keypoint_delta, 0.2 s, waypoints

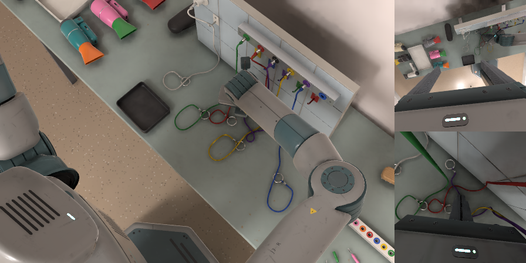R 54 1167 532, 6 97 23, 97 0 -24, 3. L -186 630 699, 0 100 0, 63 0 -77, 128. Base. Camera 1185, -7 93 37, 100 7 0

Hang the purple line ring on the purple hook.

R500449476504500499495500502 L500500499500500501500499501 B500500500
